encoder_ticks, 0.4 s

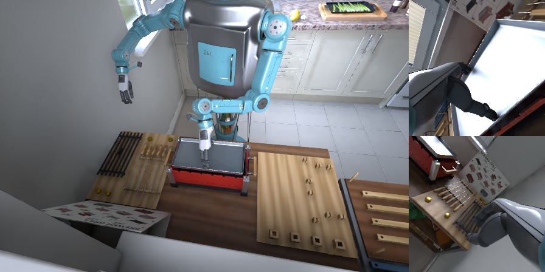R joints -24 70 14 116 72 -49 -7, 378 -401 237, 0 0 -100, 91 42 0, 26, tips 15 26 124, 22 68 126, 4 67 126. L joints 25 2 -36 95 -22 -103 42, 459 144 169, -16 25 -95, -94 -34 7, 96, tips 21 6 123, 21 -129 107, 4 -128 109. Torso joints 423. Base. Camera 908 430 921, -53 -37 -76, -49 87 -8
1779,2847,2205,3365,2868,1494,1969,26,15,26,124,22,68,126,4,67,126,2332,2074,1639,3129,1800,882,2523,96,21,6,123,21,-129,107,4,-128,109,423,0,0,2048

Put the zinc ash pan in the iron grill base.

1778,2846,2206,3365,2868,1494,1968,26,15,26,124,21,67,126,4,67,126,2322,2078,1647,3140,1809,893,2527,96,26,59,78,20,-152,83,1,-157,85,424,0,0,2048
